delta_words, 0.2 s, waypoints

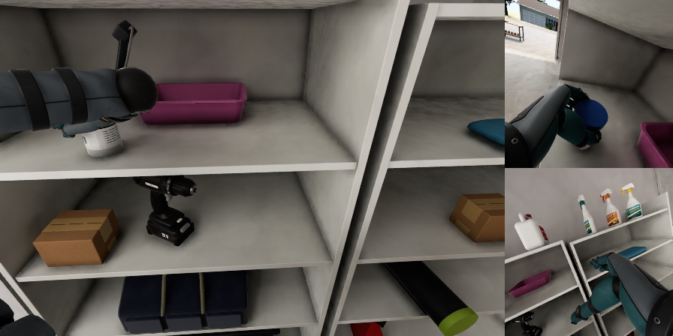R 271 66 83, -57 38 73, 62 -38 69, 96, tips 15 -12 123, 21 106 124, 4 106 125, -13 107 122, -28 104 102. L -318 164 490, -27 55 79, 96 14 23, 62, tips 14 -11 124, 21 -89 125, 4 -87 125, -13 -85 122, -27 -87 109. Camera 244, 0 51 86, 100 0 0

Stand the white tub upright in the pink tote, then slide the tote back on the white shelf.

R right 0 tipaway 0 L right 4 up 15 away 4 tipaway 1 tipleft 1 close 15t504459489i499528496m500514498r500504500l500504500
